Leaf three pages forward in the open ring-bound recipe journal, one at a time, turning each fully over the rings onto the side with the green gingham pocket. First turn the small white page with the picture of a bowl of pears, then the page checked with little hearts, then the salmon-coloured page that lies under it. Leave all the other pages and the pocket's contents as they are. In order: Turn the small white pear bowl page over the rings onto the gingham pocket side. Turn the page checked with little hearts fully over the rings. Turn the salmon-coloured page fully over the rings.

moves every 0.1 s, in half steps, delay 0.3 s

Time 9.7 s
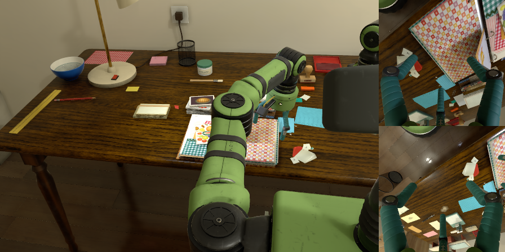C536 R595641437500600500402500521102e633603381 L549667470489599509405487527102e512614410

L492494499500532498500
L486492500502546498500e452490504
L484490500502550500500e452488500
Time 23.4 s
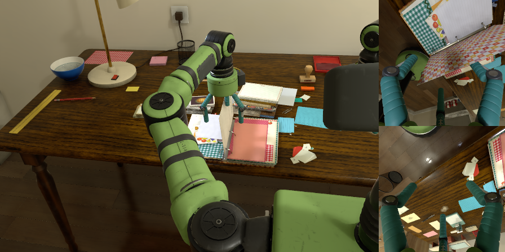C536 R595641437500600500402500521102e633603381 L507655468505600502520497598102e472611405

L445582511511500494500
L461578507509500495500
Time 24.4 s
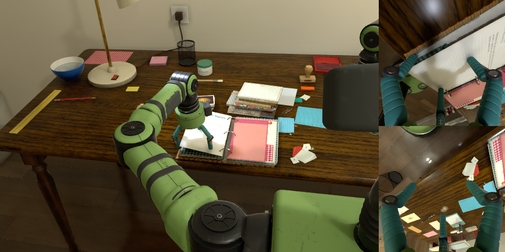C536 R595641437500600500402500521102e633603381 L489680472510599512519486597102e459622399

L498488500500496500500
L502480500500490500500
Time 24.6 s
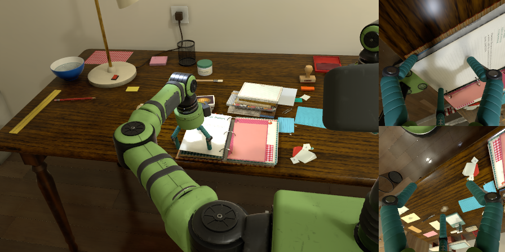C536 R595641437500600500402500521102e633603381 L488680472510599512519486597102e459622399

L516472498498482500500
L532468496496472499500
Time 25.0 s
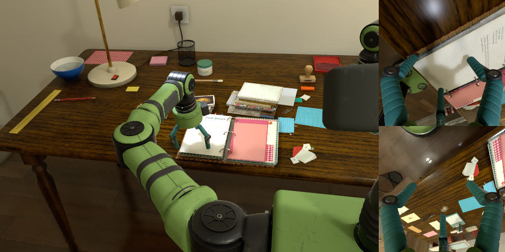C536 R595641437500600500402500521102e633603381 L487678472510599512516486598102e459621399

L575476490492452499500
L579480489492452497500
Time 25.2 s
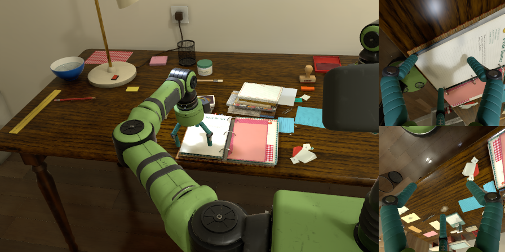C536 R595641437500600500402500521102e633603381 L490675471509599512509487599102e460620400

L581484489492452497500e541482521
L581486489492452497500e543486521
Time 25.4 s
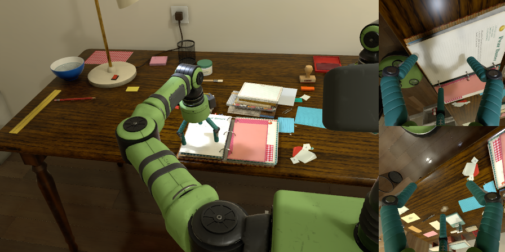C536 R595641437500600500402500521102e633603381 L495673471508599511496490599102e463619401

L581490489492452497500e545488520
L581490489492452497500
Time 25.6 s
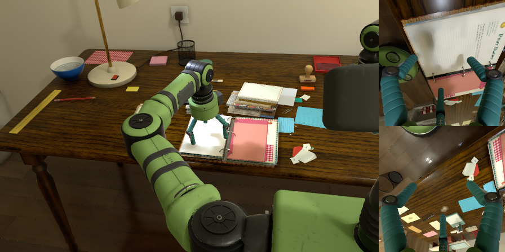C536 R595641437500600500402500521102e633603381 L502671470507599510482492598102e466618403

L581494489492450497500
L583494489492450497500
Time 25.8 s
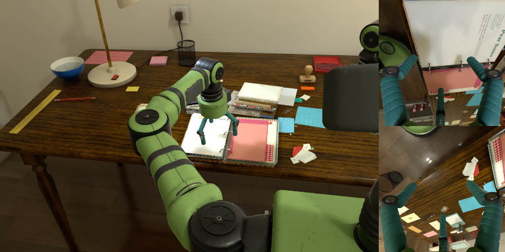C536 R595641437500600500402500521102e633603381 L509670469507599508469494595102e470617405

L583496489492450497500
L583498489492452497500
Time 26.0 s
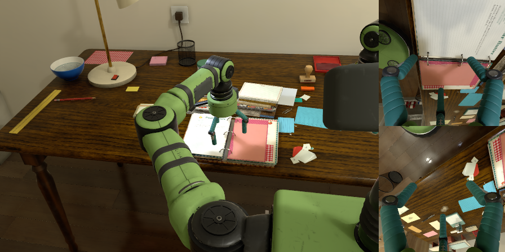C536 R595641437500600500402500521102e633603381 L515669468507600507457497590102e474616406

L581498489492452499500
L581500489492452499500
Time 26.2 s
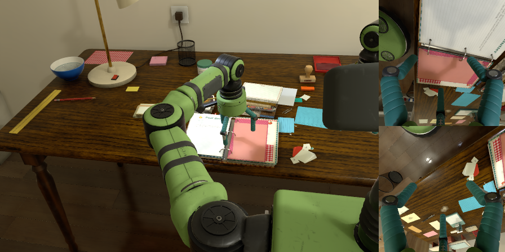C536 R595641437500600500402500521102e633603381 L522669467506600506444499583102e478616408

L583500489494452499500
L583502489494452497500e564492510
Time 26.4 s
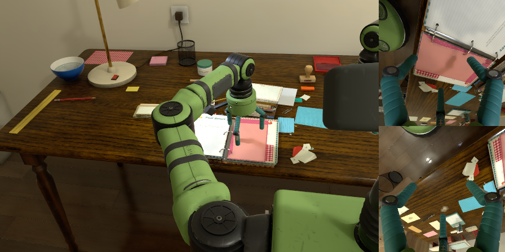C536 R595641437500600500402500521102e633603381 L530669466506600504431502572102e483616409

L583504489494452497500e566492507
L581504489492452497500e567494503
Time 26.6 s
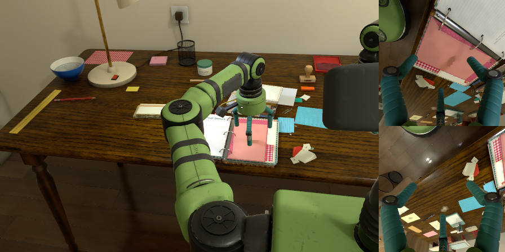C536 R595641437500600500402500521102e633603381 L537669465506600502422503562102e489616410

L579506489492454497500e567504501
L571508489494458497500
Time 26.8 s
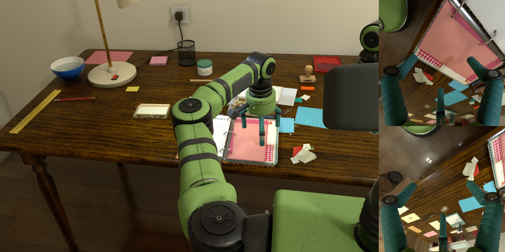C536 R595641437500600500402500521102e633603381 L542669464506600501416505554102e494616411

L557510490496466499500
L542508494496474499500
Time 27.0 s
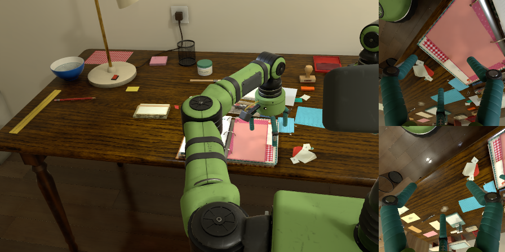C536 R595641437500600500402500521102e633603381 L549669464507600500409506542102e500616411

L528514496498484498500
L514524498
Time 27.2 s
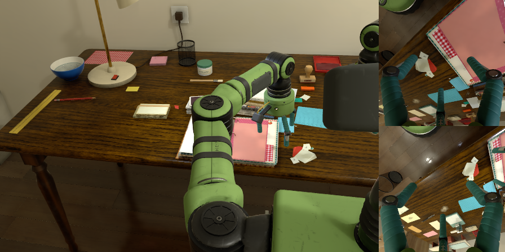C536 R595641437500600500402500521102e633603381 L554670463508600499405508530102e504616411

L506532499
L500532500
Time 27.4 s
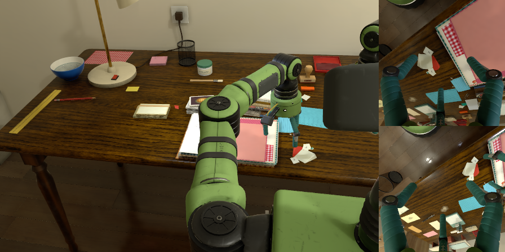C536 R595641437500600500402500521102e633603381 L558670462508600499403508523102e507617411

L500526500
L500516500
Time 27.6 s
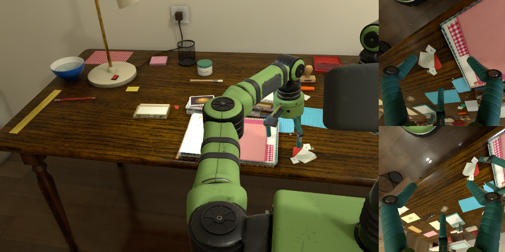C536 R595641437500600500402500521102e633603381 L559672462509600498403509521102e507618411

L500510500
hold
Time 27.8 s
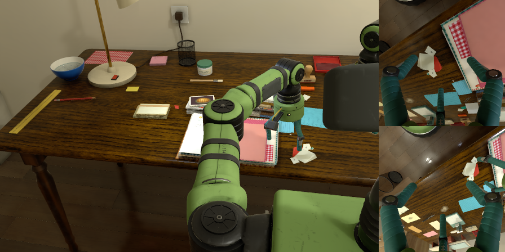C536 R595641437500600500402500521102e633603381 L559675462509600498403509521102e507619411

hold
hold
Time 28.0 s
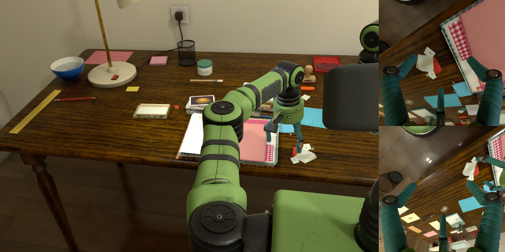C536 R595641437500600500402500521102e633603381 L559676462509600499403509521102e507620411

hold
L500514500
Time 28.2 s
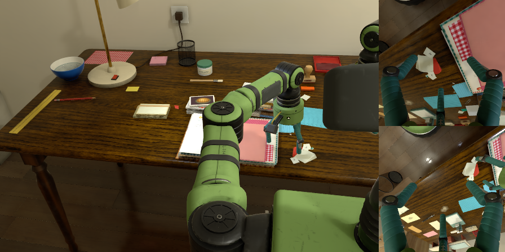C536 R595641437500600500402500521102e633603381 L559677462509600499403509521102e507620411

L500528502498498500500
L498532502
L500526502
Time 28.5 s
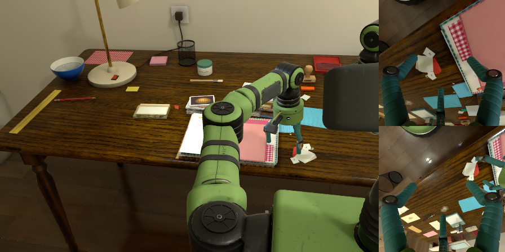C536 R595641437500600500402500521102e633603381 L559678462509600499403509521102e507620411

L498516502
hold
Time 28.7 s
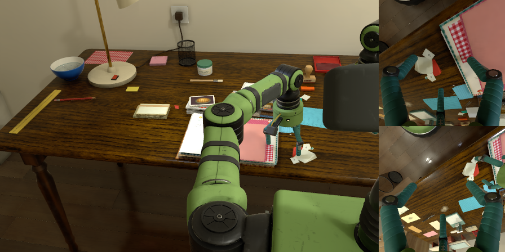C536 R595641437500600500402500521102e633603381 L559680462509600498403509520102e508622411

L496504501
L496502501
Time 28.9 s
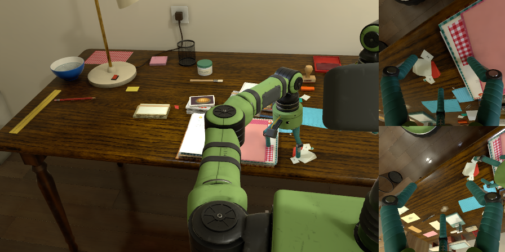C536 R595641437500600500402500521102e633603381 L559682462509600498402509520102e508623411

R500500500 L494502501
L494500501
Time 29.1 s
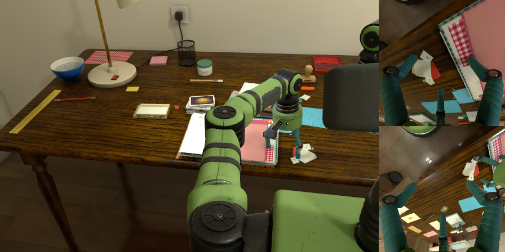C536 R595641437500600500402500521102e633603381 L559682462509600498402509520102e508623411

L496494501500500502500
L496488501501500504500
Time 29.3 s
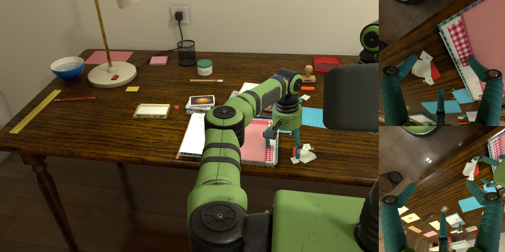C536 R595641437500600500402500521102e633603381 L559682462509600498402509520102e507623411

L498482502503500508500
L496476503504500512500
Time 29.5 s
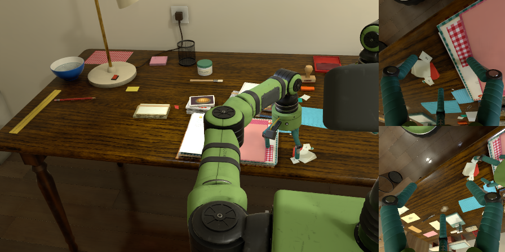C536 R595641437500600500402500521102e633603381 L558682462508600498402508520101e507623411

L494472503504500518500
L490468501505500520500
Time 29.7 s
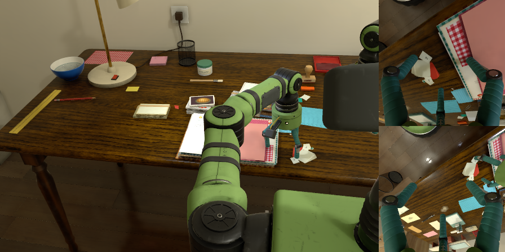C536 R595641437500600500402500521102e633603381 L558681462507600498402507520101e508622411

L486464502505500522500
L482462502505500522500
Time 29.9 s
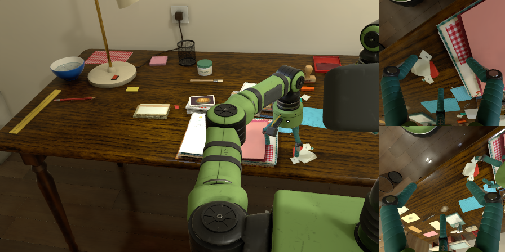C536 R595641437500600500402500521102e633603381 L557678463501600500402501520101e509621411

L476462505503500520500
L473462506502502516500
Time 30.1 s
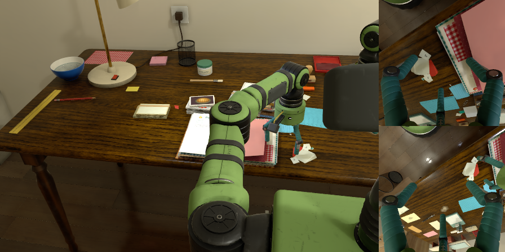C536 R595641437500600500402500521102e633603381 L556675463495600501402495520101e511619411

L462460505501508510500
L460458501498514502500e464470503
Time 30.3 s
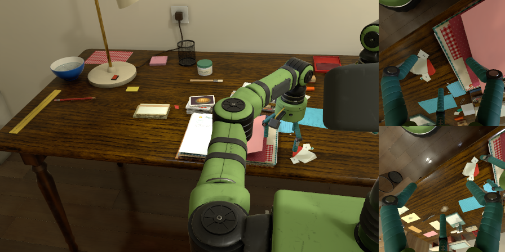C536 R595641437500600500402500521102e633603381 L555673463491600502403491520101e513617410

L466470499498514498500
L480482499
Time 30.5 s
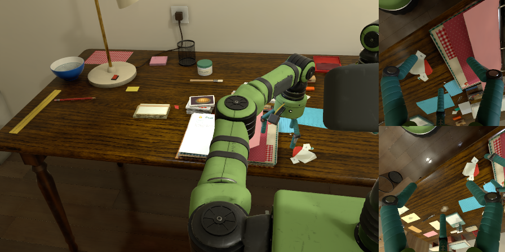C536 R595641437500600500402500521102e633603381 L552669464487599503403487522102e513615410

hold
hold
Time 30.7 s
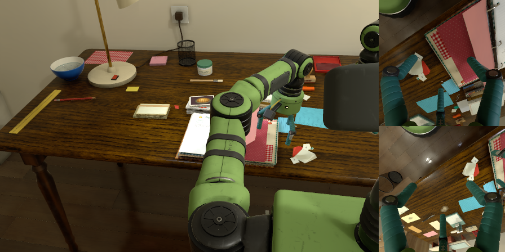C536 R595641437500600500402500521102e633603381 L549666463488599503404488526102e509613410

hold
hold
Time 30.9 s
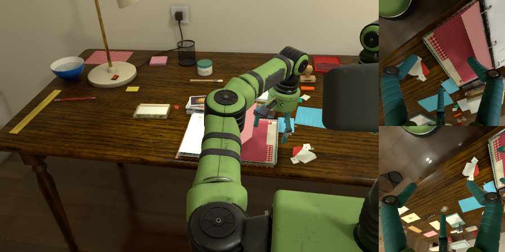C536 R595641437500600500402500521102e633603381 L548666463488599503405488527102e508612410

L495496495498514500500
L490492489496530499500
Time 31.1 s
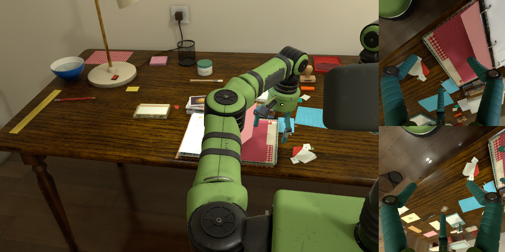C536 R595641437500600500402500521102e633603381 L548666463488599502405488527102e508612410

L484488484496544497500
L482488482494548497500
L478488483494550497500
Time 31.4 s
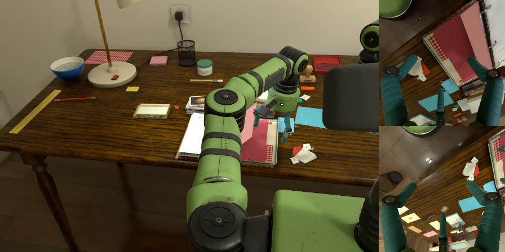C536 R595641437500600500402500521102e633603381 L548665463488599502406488533102e507612411

L478488485494550497500
L476488485493550495500
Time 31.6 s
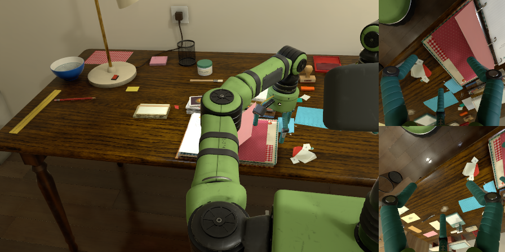C536 R595641437500600500402500521102e633603381 L547664462489599503410489542102e503611411

L474488487495548495500
L470488488495548495500
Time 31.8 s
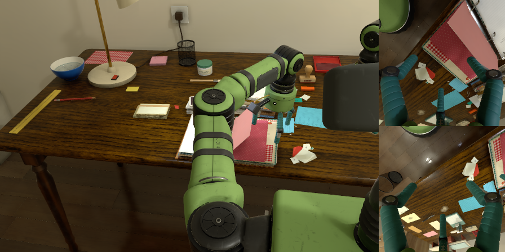C536 R595641437500600500402500521102e633603381 L545663460491600502419491558102e499611411

L470490490496548497500e459492493
L468490490496550497500
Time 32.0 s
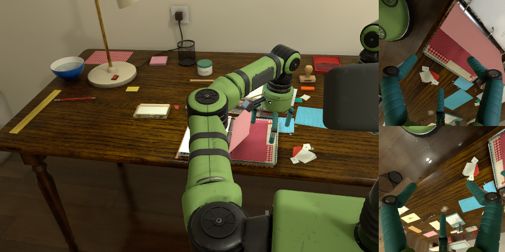C536 R595641437500600500402500521102e633603381 L543662459493600502428493569102e496611411

L467490492496550497500
L465490493497548496500
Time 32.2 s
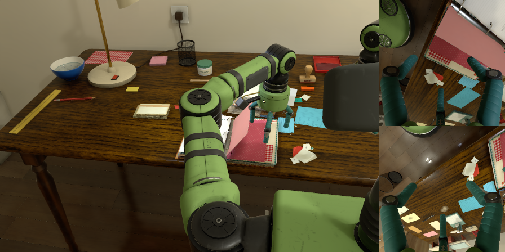C536 R595641437500600500402500521102e633603381 L541661458494600502435495576102e492611410

L463490495497548496500
L463490497497548494500
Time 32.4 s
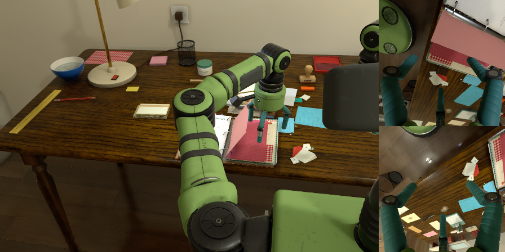C536 R595641437500600500402500521102e633603381 L537660457495600501449496586102e489610410

L462492499497550494500
L462494501497550494500
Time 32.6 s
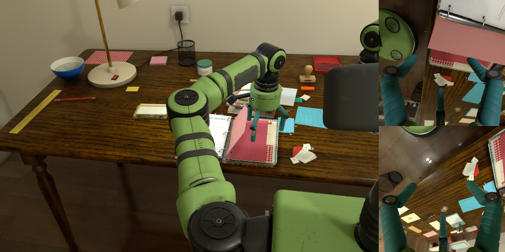C536 R595641437500600500402500521102e633603381 L535660457496600501458497591102e485610409

L460494503499550496500
L460494505499548496500
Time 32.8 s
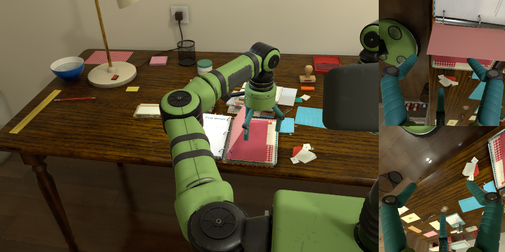C536 R595641437500600500402500521102e633603381 L532659457498600501471499596102e482610408

L459494507499548496500
L458498520499544496500
